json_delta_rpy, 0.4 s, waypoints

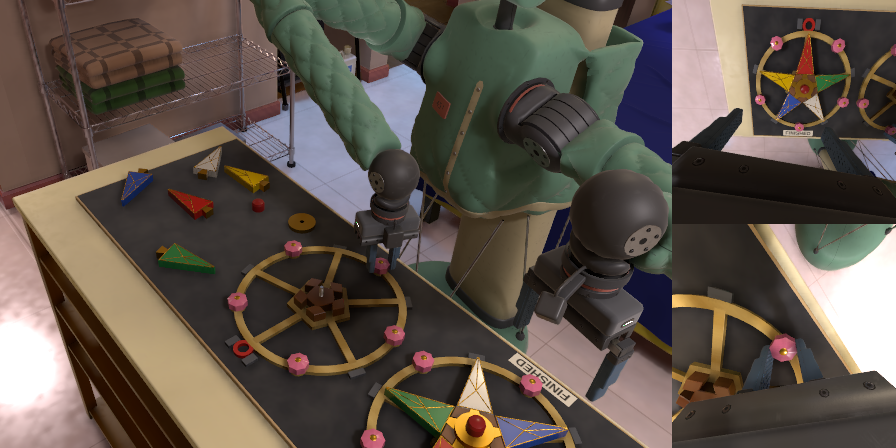R 506 264 37, 0 0 -100, -97 23 0, 32. L 566 699 277, 0 0 -100, 0 -100 0, 110. Camera 1062 968 842, -42 -66 -63, -87 49 6

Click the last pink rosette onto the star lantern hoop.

{"right": {"position": {"x": -0.1, "y": 0.1, "z": 0.2}, "rotation": {"roll": -0.1, "pitch": -0.1, "yaw": 0.8}, "grip": 0.42}, "left": {"position": {"x": 0.4, "y": 0.6, "z": -0.7}}}
